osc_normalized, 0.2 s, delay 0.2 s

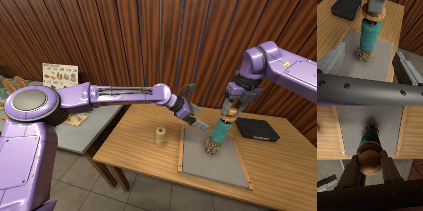R 509 -249 333, 0 0 -100, 7 -100 0, 40. L 494 -133 297, 8 -84 -54, -99 -10 0, 94. Base. Camera 136 6 624, 79 11 -61, 13 -99 0

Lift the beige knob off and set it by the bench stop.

[0.136, -0.208, -0.022, -0.013, 0.001, 0.214, 0.35, 0.000, 0.000, 0.000, 0.000, 0.000, 0.000, -1.00, 0.000, 0.000, 0.000]
